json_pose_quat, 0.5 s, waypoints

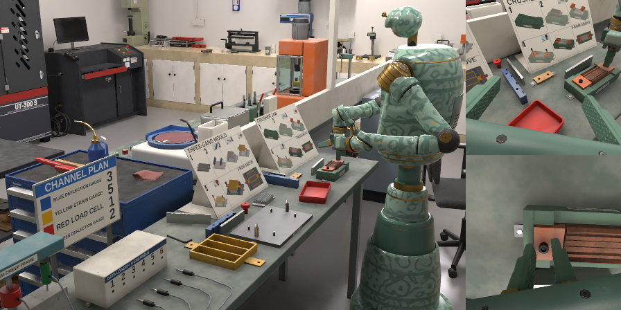R 352 -76 868, 0 0 -100, -28 96 0, 22. L 262 265 1014, 78 -51 -35, -61 -75 -27, 110. Base. Camera -482 2400 1669, 47 -83 -29, -87 -49 -1
{"right": {"position": [0.352, -0.076, 0.868], "rotation": [0.001, -0.139, 0.990, 0.000], "gripper": 0.022}, "left": {"position": [0.262, 0.265, 1.014], "rotation": [0.081, 0.745, -0.347, 0.564], "gripper": 0.110}, "base": [0.000, 0.000, 0.000]}

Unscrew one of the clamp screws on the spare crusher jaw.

{"right": {"position": [0.351, -0.076, 0.867], "rotation": [0.001, 0.404, 0.915, -0.001]}}
